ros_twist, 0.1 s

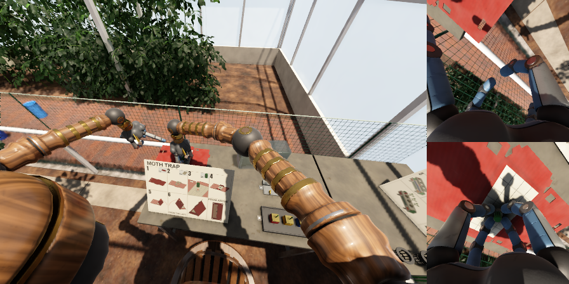R 639 316 843, 0 0 -100, 12 99 0, 27, tips 0 -24 178, 24 0 179, 0 23 178, -23 0 179. L 674 587 938, 34 2 -94, -94 -5 -34, 20, tips 0 20 163, 146 0 157, 0 -20 163, -146 0 158. Base. Camera 115 20 1630, 66 11 -74, 17 -98 0

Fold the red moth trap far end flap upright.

right_twist: {linear: {x: 0.000, y: 0.000, z: 0.000}, angular: {x: 0.00, y: 0.00, z: 0.00}}
right_gripper: {position: 0.029}
right_thumb: {thumb_x: 0.000, thumb_y: -0.013, thumb_z: -0.001}
right_index: {index_x: 0.000, index_y: 0.000, index_z: 0.000}
right_middle: {middle_x: 0.000, middle_y: 0.000, middle_z: 0.000}
right_ring: {ring_x: 0.000, ring_y: 0.000, ring_z: 0.000}
left_twist: {linear: {x: 0.000, y: 0.000, z: 0.000}, angular: {x: 0.00, y: 0.00, z: 0.00}}
left_gripper: {position: 0.021}
left_thumb: {thumb_x: 0.000, thumb_y: 0.000, thumb_z: 0.000}
left_index: {index_x: 0.000, index_y: 0.000, index_z: 0.000}
left_middle: {middle_x: 0.000, middle_y: 0.000, middle_z: 0.000}
left_ring: {ring_x: 0.000, ring_y: 0.000, ring_z: 0.000}
cmd_vel: {linear: {x: 0.000, y: 0.000}, angular: {z: 0.00}}
